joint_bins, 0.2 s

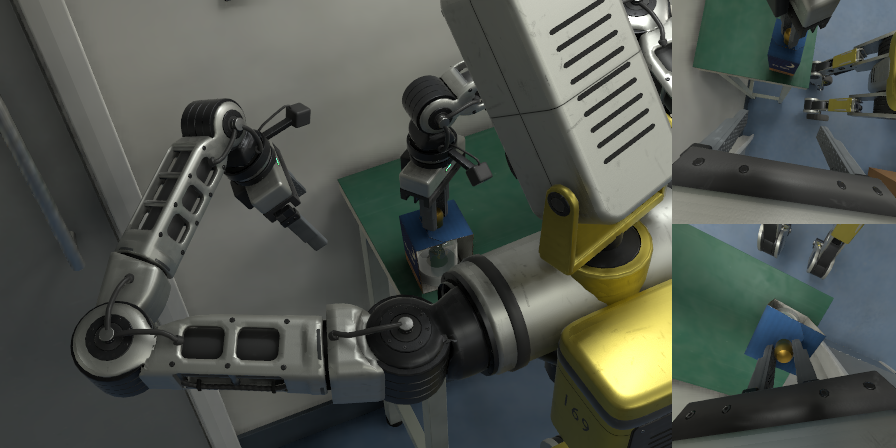R joints 103 10 -99 100 -78 81 -127, 371 28 125, 0 0 -100, -57 82 0, 24. L joints 100 69 -81 113 -61 89 -48, 371 223 224, -4 -42 -91, -100 9 0, 96. Torso joints 356. Base. Camera -425 404 1024, 68 -19 -71, -38 -92 -12

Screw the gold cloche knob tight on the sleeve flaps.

135 127 120 128 134 120 210 42 128 128 128 127 128 128 128 225 127 128 128 128
